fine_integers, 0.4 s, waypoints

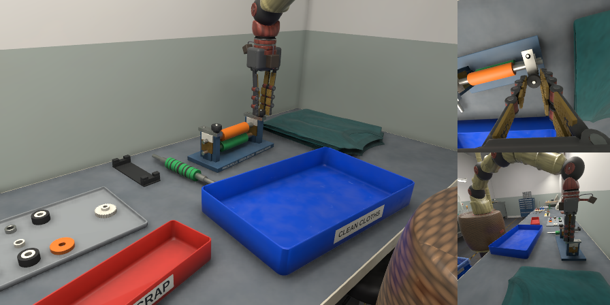R 794 -265 128, 0 0 -100, -3 -100 0, 25. Base. Camera 28 470 434, 72 -58 -39, -62 -79 2
79402,-26521,12817,-31409,536,-15,2542,0,0,0

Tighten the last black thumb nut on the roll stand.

79453,-26452,13003,-31386,768,18,4247,15,9,1
